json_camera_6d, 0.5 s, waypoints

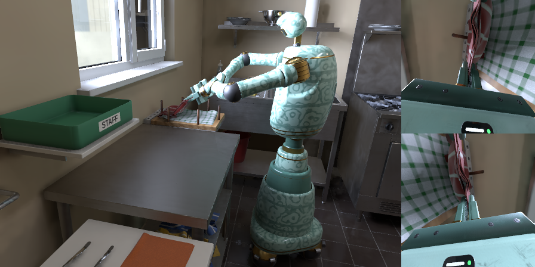R -49 -240 1829, -87 44 22, -49 -83 -26, 5. L -84 -196 1718, -80 34 50, 45 89 10, 4. Base. Camera 1413, 3 -94 -34
{"right": {"position": [-0.049, -0.240, 1.829], "rotation": [-0.070, 0.331, -0.941, -0.490, -0.833, -0.257], "gripper": 0.005}, "left": {"position": [-0.084, -0.196, 1.718], "rotation": [0.408, -0.306, 0.860, 0.448, 0.888, 0.103], "gripper": 0.004}, "base": [0.000, 0.000, 0.000]}

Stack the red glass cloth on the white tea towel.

{"right": {"position": [0.001, -0.195, 1.831], "rotation": [-0.070, 0.331, -0.941, -0.505, -0.825, -0.253], "gripper": 0.000}, "left": {"position": [-0.037, -0.153, 1.720], "rotation": [0.409, -0.297, 0.863, 0.459, 0.884, 0.087], "gripper": 0.000}, "base": [0.000, 0.000, 0.000]}
